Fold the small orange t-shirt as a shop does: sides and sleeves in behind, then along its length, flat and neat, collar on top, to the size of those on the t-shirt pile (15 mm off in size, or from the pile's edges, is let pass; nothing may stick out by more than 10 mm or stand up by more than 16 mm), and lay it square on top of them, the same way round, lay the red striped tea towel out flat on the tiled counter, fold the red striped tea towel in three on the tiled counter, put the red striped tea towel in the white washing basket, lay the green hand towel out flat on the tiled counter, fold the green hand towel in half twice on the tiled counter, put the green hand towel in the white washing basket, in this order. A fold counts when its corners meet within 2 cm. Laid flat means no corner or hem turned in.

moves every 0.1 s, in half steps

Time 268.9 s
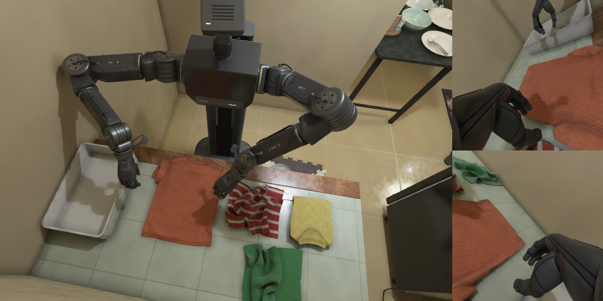C562 R419726336505600500511499401032t512517604i518562605m503562605r490562602l476563592e370670420 L501729330497600504580500559032t513484604i517439605m504438605r490438602l477436592e574634353

R508500477499484502500 L496502470500512500500e492506492
R510502467499474502500 L493502456498518499500e489512489
R510504461497470501500 L492506447497520501500e485516485
R510506456497466501500 L490508441497524501500e485524480
R512510453497466501500 L486510437495526502500e503550473
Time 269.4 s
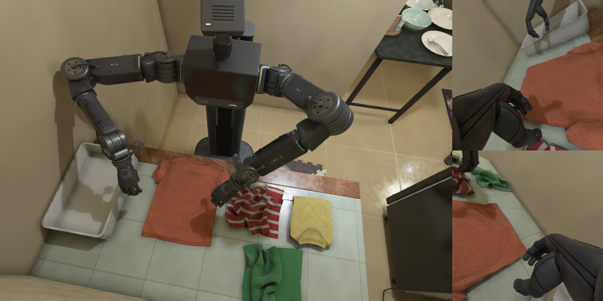C562 R420727329504600500529499404032t512517604i518562605m503562605r490562602l476563592e371669413 L499730321498600504587500549032t513484604i517439605m504438605r490438602l477436592e572636350

R510514450497464501500 L482512436495528502500e529592467
R509516447497462501500 L484516435497528503500
R508520445497460501500 L488522436497530501500
R507522442497458501500 L488524436497530501500
R507526442497458501500 L486526437497528501500
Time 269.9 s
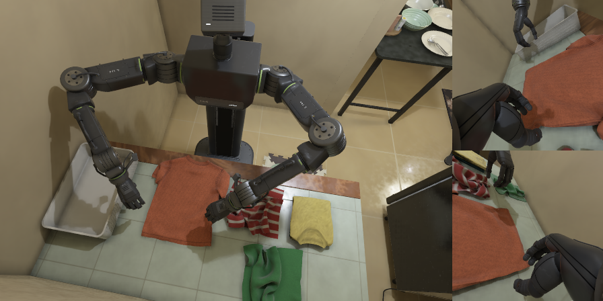C562 R422731319503600501552499414032t512517604i518562605m503562605r490562602l476563592e375668401 L496733308498600503595501532032t513484604i517439605m504438605r490438602l477436592e577657344

R505528443497458501500 L482528440497526501500
R505532443497458501500 L481532444497524503500
R504534445497458501500 L481536448497522503500
R503542447496460500500 L479540452497520503500
R502548449496462500500 L478544454496518500500
